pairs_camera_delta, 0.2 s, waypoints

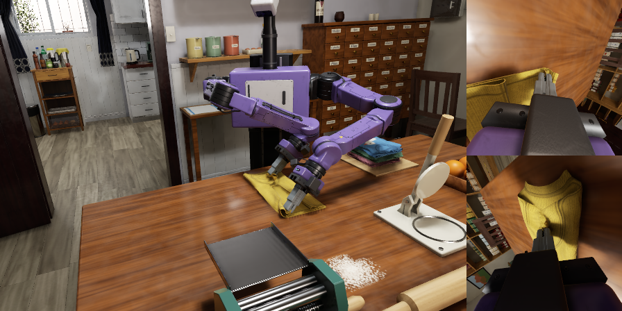R 147 64 1215, -64 77 1, 68 56 48, 2. L 171 157 993, -57 82 -7, -74 -55 -38, 2. Base. Camera 531, -5 -93 -35

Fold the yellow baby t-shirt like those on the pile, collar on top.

R: position x=+3 y=-2 z=+0 rotation rx=+0.0 ry=+0.5 rz=+0.2 grip=+18 | L: position x=+3 y=-3 z=+0 rotation rx=+0.1 ry=-0.1 rz=+0.0 grip=+18
